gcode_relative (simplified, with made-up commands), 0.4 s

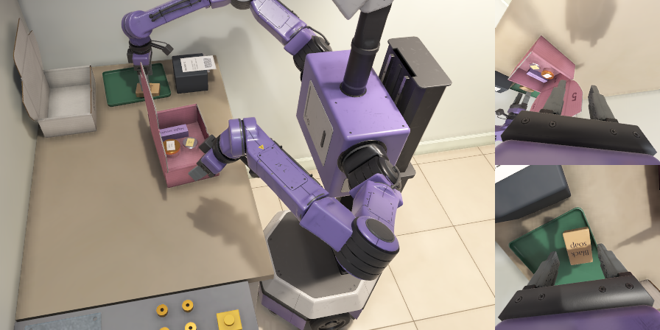R 580 -413 59, 0 0 -100, 16 99 0, 73. L 462 103 183, 42 -36 -83, 67 74 1, 44. Base. Camera 526 818 1047, -16 -62 -77, -98 20 4

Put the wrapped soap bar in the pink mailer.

T1 G91 G1 X-0.5 Y0.5 Z-12.3
